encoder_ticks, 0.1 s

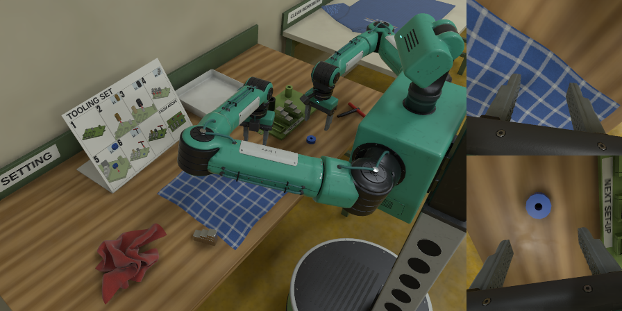R joints 84 49 -87 137 86 -91 2, 389 -172 76, 1 0 -100, 100 -9 1, 77. L joints 102 30 -102 114 96 -80 14, 498 76 104, 1 0 -100, -92 -38 -1, 54. Torso joints 563. Base. Camera -62 946 1023, 43 -58 -69, -80 -60 -1
3008,2610,1055,3603,3024,1009,2075,77,3206,2394,892,3342,3142,1132,2209,54,563,0,0,2048

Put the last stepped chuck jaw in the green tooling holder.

3007,2595,1054,3601,3024,1007,2063,77,3202,2487,893,3389,3132,1115,2014,54,563,0,0,2048
